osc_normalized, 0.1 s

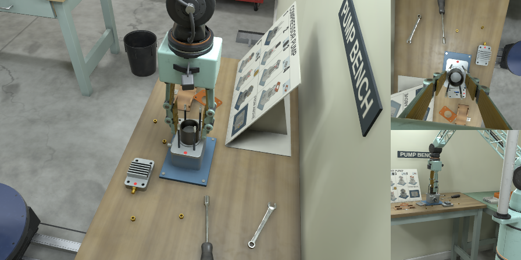R 911 170 135, 0 1 -100, -100 -1 0, 65. Base. Camera 1027 -374 725, -12 67 -74, 98 20 2

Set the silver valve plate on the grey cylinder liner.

[0.000, 0.000, 0.115, 0.000, 0.000, -0.007, 0.26, 0.000, 0.000, 0.000]
